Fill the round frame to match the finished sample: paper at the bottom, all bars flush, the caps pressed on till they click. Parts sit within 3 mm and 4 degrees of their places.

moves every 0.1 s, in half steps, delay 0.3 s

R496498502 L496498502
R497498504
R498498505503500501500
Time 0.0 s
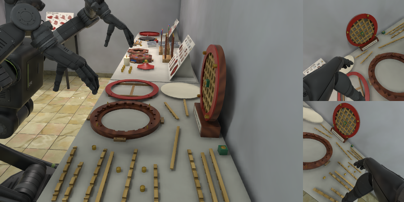C525 R445564411500600500600500508096t515488623i521606624m504606625r487607622l472604602e378562364 L464551521500600500400500492096t515512623i521394624m504394625r487393622l472396602e412528590

R499500512507498501500
R499504521513498505500 L499498503
R499506530519498506500
R498506537524498508500
R496506546529498510500
R494506552536498514500
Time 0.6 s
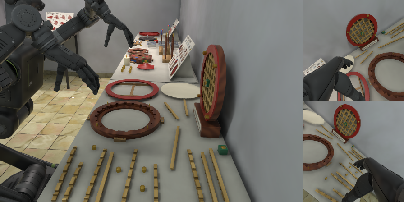C525 R445565414498600506600502509096t515488623i521606624m504606625r487607622l472604602e378563364 L464551521500600500400500492096t515512623i521394624m504394625r487393622l472396602e413528590

R493502559542498517500
R493498563550500520500
R491490567554502525500
R491484567561506528500
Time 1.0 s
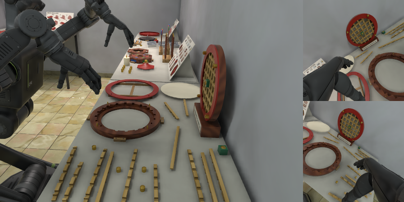C525 R445566423490596526599508511096t515488623i521606624m504606625r487607622l472604602e378563364 L464551521500600500400500492096t515512623i521394624m504394625r487393622l472396602e413528590

R492474569565508533500
R497464566570512539500
R502452559574514546500
R509442549578516551500
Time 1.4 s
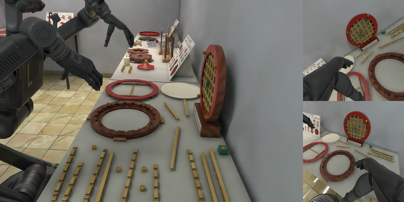C525 R443564437475577558597520514096t515488623i521606624m504606625r487607622l472604602e378564364 L464552521500600500400500492096t515512623i521394624m504394625r487393622l472396602e413528590

R519432538582520558500
R532426520585524563500
R548426503586526571500
R565430483588528575500
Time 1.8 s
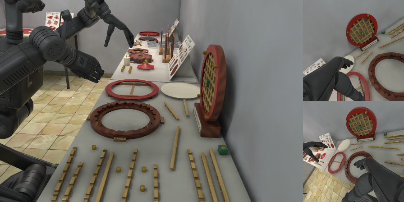C525 R444551450465522591587545522096t515488623i521606624m504606625r487607622l472604602e379566364 L464552521500600500400500492096t515512623i521394624m504394625r487393622l472396602e413528590

R582440462589528581500
R598456441592530586500
R609476422592530591500
R607492414592528591500
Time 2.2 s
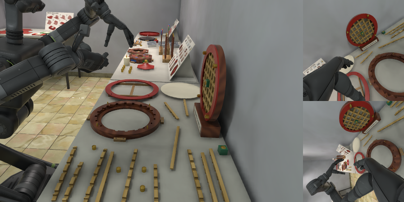C525 R454537449483463591567564538096t515488623i521606624m504606625r487607622l472604602e379568364 L464551521500600500400500492096t515512623i521394624m504394625r487393622l472396602e413528590

R592496424590520583500
R577494440587514577500
R565498455585506572500
R558510465581502569500
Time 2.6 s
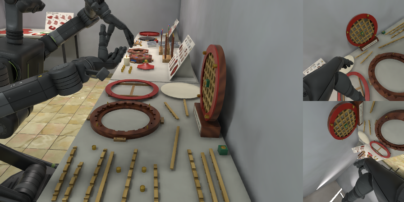C525 R477531433534423554537563568096t515488623i521606624m504606625r487607622l472604602e379569364 L464552521500600500400500492096t515512623i521394624m504394625r487393622l472396602e413528590

R557528470580502572500e514498502
R557544472581500578500
R559556471587500586500
R560570473593502595500
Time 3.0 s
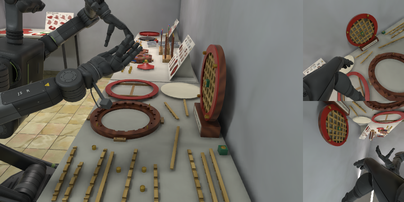C525 R492533422573433510516530594096t515488623i521606624m504606625r487607622l472604602e382570365 L464551521500600500400500492096t515512623i521394624m504394625r487393622l472396602e412528590

R552580483598500599500
R535584503598498599500e535508512
R515584522596496600500e535510512
R496578538590496596500e533512513
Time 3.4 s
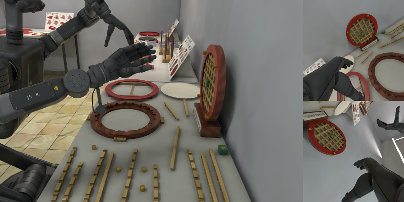C525 R505547416598489485513481597096t515488623i521606624m504606625r487607622l472604602e387570366 L464551521500600500400500492096t515512623i521394624m504394625r487393622l472396602e412528590

R481560534579498593500
R471534505554502578500
R467510460526508561500
R466494432507512546500e492478497
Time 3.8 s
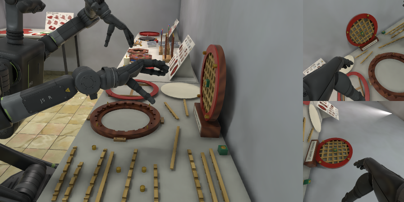C525 R507566420582557502538443573096t515488623i521606624m504606625r487607622l472604602e393572369 L464551521500600500400500492096t515512623i521394624m504394625r487393622l472396602e412528590

R463486420499516538500e488470495
R458484423497514535500e484474495
R451484428499514534500e487482495
R451480437502512530500e487482495
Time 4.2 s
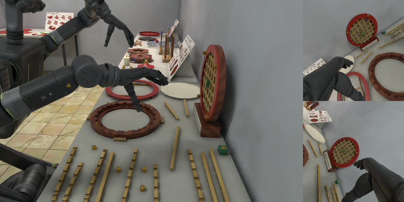C525 R501570413554583510563452560096t515488623i521606624m504606625r487607622l472604602e392568368 L464551521500600500400500492096t515512623i521394624m504394625r487393622l472396602e412527590

R451482446503510528500e489484496
R452484452503508525500e492486497
R456484459504508522500e494486496
R458486465503506521500
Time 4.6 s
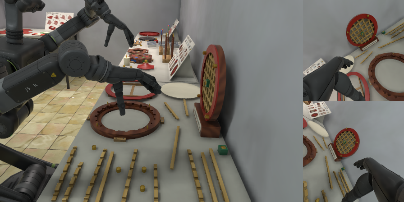C525 R491567399536593506577467554096t515488623i521606624m504606625r487607622l472604602e389564367 L464552521500600500400500492096t515512623i521394624m504394625r487393622l472396602e412528590

R462488472502506517500
R469490477503504514500
R475490486503504510500
R481492489502502508500
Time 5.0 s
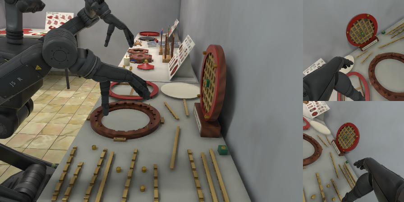C525 R483565391522597507584477550096t515488623i521606624m504606625r487607622l472604602e387563367 L464552521500600500400500492096t515512623i521394624m504394625r487393622l472396602e412528590

R488494495
R493496499
hold
hold
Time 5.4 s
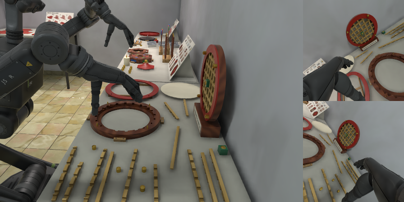C525 R478564387515598509586482548096t515488623i521606624m504606625r487607622l472604602e387562367 L464551521500600500400500492096t515512623i521394624m504394625r487393622l472396602e412528590

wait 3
R497494504
hold
hold
R496496502
hold
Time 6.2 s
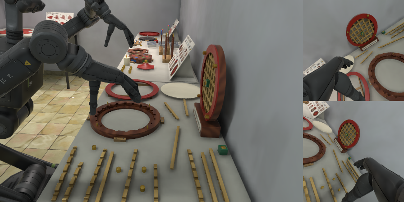C525 R478564387515598508586483548096t515488623i521606624m504606625r487607622l472604602e387562367 L464551521500600500400500492096t515512623i521394624m504394625r487393622l472396602e412528590

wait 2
Li499500500m500513500r500505501
Li497500500m500539491r500528499l501515506
Li495500500m501556468r501560478l505546502
Li495500500m502547454r502559452l507563478
Lm502523460r504535447l506548454
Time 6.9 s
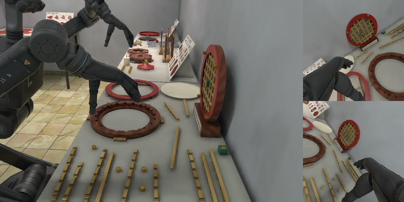C525 R478564387515598508586483548096t515488623i521606624m504606625r487607622l472604602e386562367 L464551521500600500400500492095t515512623i520394624m504410624r487402623l472399604e412528590

Lr502508466l504519457
Lm501501492l500501478
Ll501500496
Lm500500499r500500499l500500498
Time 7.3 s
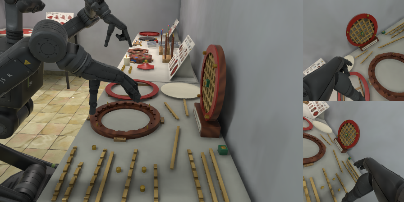C525 R478564387515598508586483548096t515488623i521606624m504606625r487607622l472604602e386562367 L464551521500600500400500492072t515512623i515395624m506456576r490460569l479463567e412528590

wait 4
Ri499500500m500490500r500497501
Ri497500500m500466493r500476499l501488505
Ri495500500m501445471r501442481l504457504
Ri495500500m502451457r502440455l507437481
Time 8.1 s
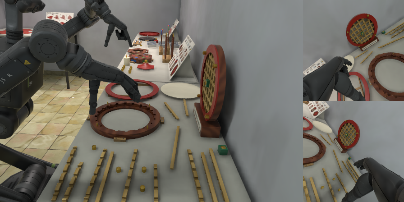C525 R478564387515598508586483548096t515488623i521606624m504606625r487607622l472604602e386562367 L464551521500600500400500492072t515512623i515395624m506456574r490460566l478461560e412528590

Rm502473461r503461449l506450456
Rm501492479l503477457
Rm500498493r501499488l500498475
Rm500499495r500499497l500500494
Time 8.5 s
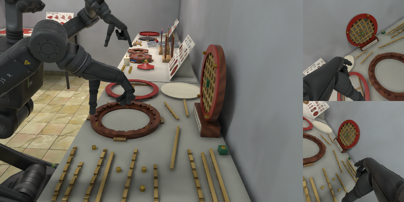C525 R478564387515598508586483548073t515488623i515605624m506545585r489541582l478541586e386562367 L464551521500600500400500492072t515512623i515395624m506456574r490460566l478461560e412528590

Rr500501496l500501496
hold
Rr500500499l501500498
Rr500501500l501500500
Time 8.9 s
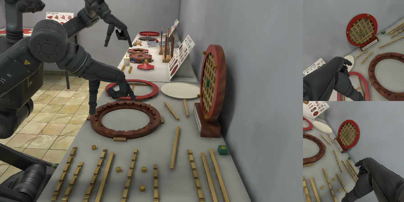C525 R478564387515598508586483548072t515488623i515605624m506544576r490539569l478538562e386562367 L464551521500600500400500492072t515512623i515395624m506456574r490460566l478461560e412528590

hold
Rr500501499
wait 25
R511500526501502502500t500505502i500489502 L520510508t500495502i500510502
R525506550499506503500t500510502i500484502 L545526514499498498500t500490502i500516502
R542512582497510504500t500511501i500484501 L576544523499496498500t500489501i500516501
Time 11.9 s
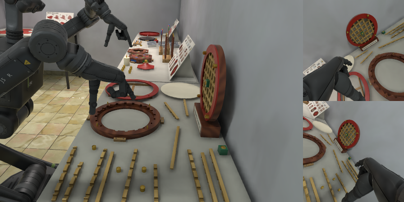C525 R478564387515598508586483548072t515488623i515605624m506543575r490541566l479539560e386562367 L464551521500600500400500492072t515512623i515395624m506456574r490460566l478461560e412528590

R553514599498514505500t500512500i500489500e547482519 L594556527499494498500t500488500i500511500
R557514612498514505500t500510500i500489500e559478529 L602560530501494497500t500490500i500504500
R557514612498514505500t500511500i500488500e567480536 L604562531501494497500t500489500i500505500e529538481
R557516610498514505500t500511500i500489500 L604560531501494497500t500497500i500505500l501499499e527536478
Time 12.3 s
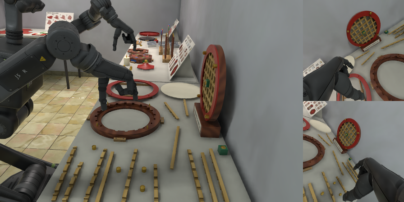C525 R486567403512599507590486542048t515502625i515586625m506543575r490541566l479539560e393561369 L479560525500600500401500489048t515498625i515413625m506456574r490460566l478461560e416533590

R557516610498514505500t500510500i500488500 L601558528500494496500t500489500i501515499m500500498r500500498l501499498e528534475
R557516612498516505500t500510500i500487500 L587550524t500499500i500501500m499500500r499500500l500500499
R557516612498516505500t500509500i500487500 L568540520498496496500t500493500i500505500m500501500r499500500
R557514610497514504500t500510500i500494500 L543522515t499502499i499493500m500500501r500500501l500500501
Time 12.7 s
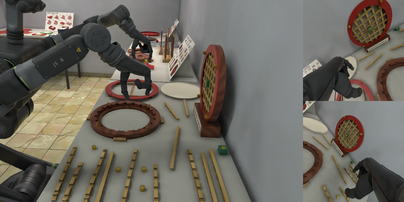C525 R496570421509599505593490534031t515513625i515574626m506543574r490541566l479539560e406557378 L497571530501600501401501486038t515491625i515420625m506456574r490460566l479461559e421540586

R556516609497514504500t500511500i500495500 L521512507501498497500t500501500
R557514610497514504500t500512500e572478592
R557516608498514505500t500506498i501491497m500500499l500500499 Lt500501500
R548512592497512504500t500501500i500499500m500501500l500500499
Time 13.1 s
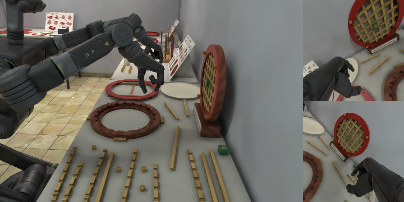C525 R507573442506600502597494525014t515525625i515563626m506543574r490541566l479539560e421554391 L507577533502600500401502484035t515488624i515419625m506456574r490460566l479461560e424545583

R536510574499510503500t500502499i500499499
R522506545498506501500t501511498i501493498m500500498r500500498l500500499
R512502525500504500500t500501500i500502500m500499500r500500501l500500501
Rt500501500i500500501r500500501
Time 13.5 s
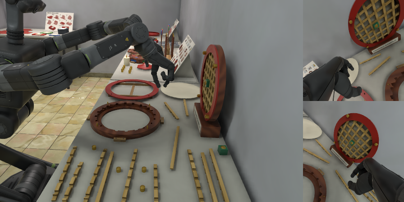C525 R516576461502600501598498517006t515530624i516558625m506544574r490540566l479539559e431551409 L507577533502600501401502484037t515489624i515417625m506456574r490460566l479461560e424545582

Rt499496502i499507502m500500501l500500501
L498498501
hold
hold
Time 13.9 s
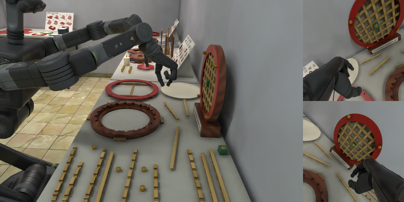C525 R518577464502600501599498515002t515534624i516558625m506543574r490540566l479539560e433551412 L507577533502600501401503484037t515489624i515417625m506456574r490460566l479461560e424545583

hold
hold
L495496503
hold
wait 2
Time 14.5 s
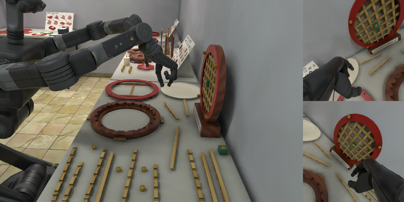C525 R518577464502600501599498516004t515533625i516560626m506544574r490540566l479539560e433551412 L507577533502600501401502484037t515489624i515417625m506456574r490460566l479461560e424545583

B501501501
B506506507
L498498501 B515516519
B525528533
B533538544
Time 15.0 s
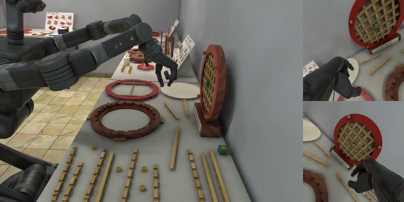C525 R518577464502600501599498516004t515533625i516560626m506544574r490540566l479539560e434551414 L507577534502600501401503484037t515489624i515417625m506456574r490460566l479461560e424545584

B538545550
B539546551
B537543549
B531536541
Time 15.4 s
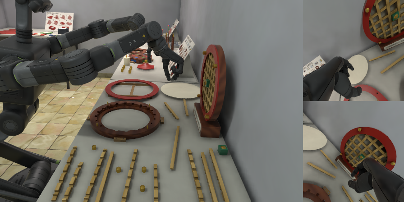C525 R533578502502600501596498527004t515533625i516560626m506544574r490540566l479539560e455551441 L514577570502600501404502472037t515489624i515417625m506456574r490460566l479461560e425545609

B523526531
B512513516
hold
hold
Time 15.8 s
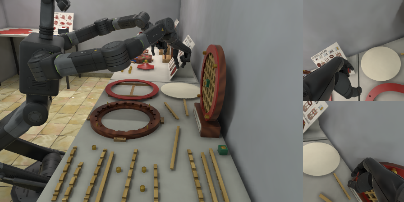C525 R542577539502600501593498538004t515533625i516560626m506544574r490540566l479539560e472550470 L515577604502600501408502462037t515489624i515417625m506456574r490460566l479461560e422544635

hold
hold
hold
hold
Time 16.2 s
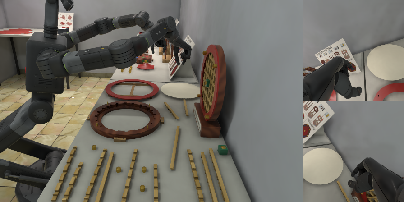C525 R543576543502600501592497539004t515533625i516560626m506544574r490540566l479539560e473550473 L514576607502600502408503461037t515489624i515417625m506456574r490460566l479461560e422544636

hold
hold
hold
hold
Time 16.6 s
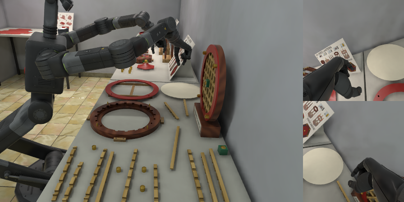C525 R543577544502600501592498540004t515533625i516560626m506544574r490540566l479539560e473551473 L515577609502600501408502460037t515489624i515417625m506456574r490460566l479461560e422545636

hold
R498506501e505518506 L498506501e508520503
R499522503e516552510 L500522500e520556504
R501544502499500503500e526588512 L501544502499500503500e530594507
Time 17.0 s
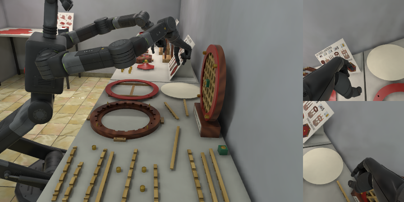C525 R543577544502600501592498539004t515533625i516560626m506544574r490540566l479539560e473551473 L515577609502600501408502460037t515489624i515417625m506456574r490460566l479461560e422545636

R503560501e530608512 L504560503e536616509
R503568501e530616512 L503568501e536622509
R500556500e527600509 L500556500500500500500e530606507
R496544500e524586508 L496546500e528590506
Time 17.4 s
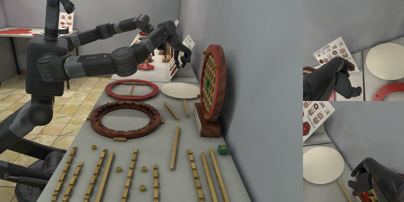C525 R544587544500600501592499540004t515533625i516560626m506544574r490540566l479539560e477564475 L516586609501600501408501460037t515489624i515417625m506456574r490460566l479461560e427559638

R496536500e525576510 L496538500e527580505
R496540500e527582514 L496542500e530586503
R498542501e528586515 L497542499e533590499
R496538500e528586520 L496538500e536592496
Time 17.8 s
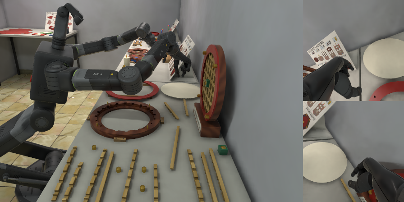C525 R544596544501600501592499539004t515533625i516560626m506544574r490540566l479539560e482582475 L516596609501600501408501460037t515489624i515417625m506456574r490460566l479461560e432578640

R493522499e527578523 L495522498e536584491
R490502498501500497500e521558525 L492504497501500497500e533564486
R493490499e512530521 L492492497e521536488
hold
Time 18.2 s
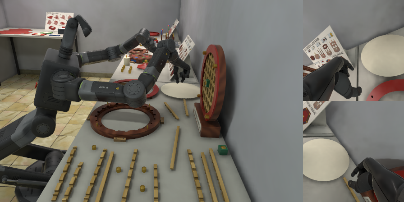C525 R544603544501600501592499539004t515533625i516560626m506544574r490540566l479539560e487599478 L516603609501600501408501460037t515489624i515417625m506456574r490460566l479461560e438595640

R496496500
hold
hold
R521512506 L521512506
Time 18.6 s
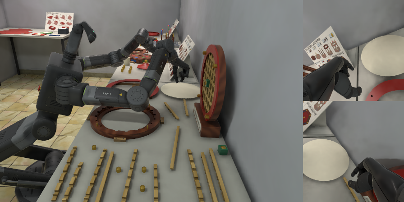C525 R543601544502600502592497539004t515533625i516560626m506544574r490540566l479539560e488602480 L515601608503600501408503460037t515489624i515417625m506456574r490460566l479461560e441599639

R544520512 L544520512
R571532518 L571534518
R588542521 L589544523
R589556523 L591558522500500500500
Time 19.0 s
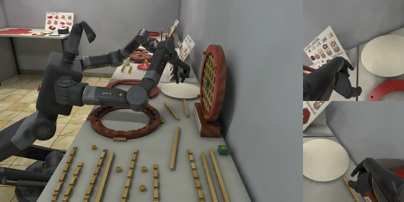C525 R548604545502600501592498539004t515533625i516560626m506544574r490540566l479539560e488602482 L520604610502600501408502460037t515489624i515417625m506456574r490460566l479461560e441600638

R579568519499500498500 L581568520
R554570514 L555570513
R528564506 L529562508
R508544503 L508544503
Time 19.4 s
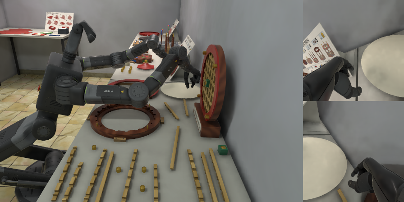C525 R563614549501600501592499540004t515533625i516561626m506544574r490540566l479539560e489602492 L535614614501600501408501460037t515489624i515417625m506456574r490460566l479461560e445600630

R498524501 L501526502
R497508499
hold
L496500500
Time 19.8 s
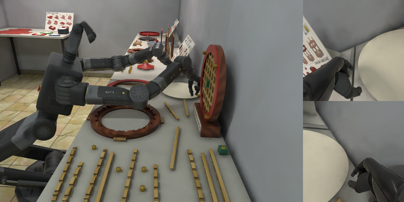C525 R567624550501600501592498540004t515533625i516561626m506544574r490540566l479539560e489606493 L539624615501600501408502460037t515489624i515417625m506456574r490460566l479461560e446605629

hold
hold
hold
Le499486503
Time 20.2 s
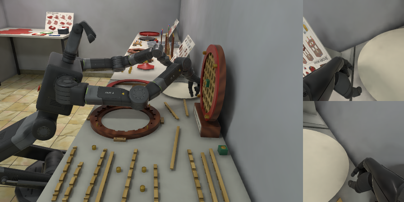C525 R567624550502600501592498540004t515533625i516561626m506544574r490540566l479539560e489607493 L539624615502600501408502460037t515489624i515417625m506456574r490460566l479461560e446605629

Le495472509
L498496501e494462514
Le495460512
Le495460512
Le493458508
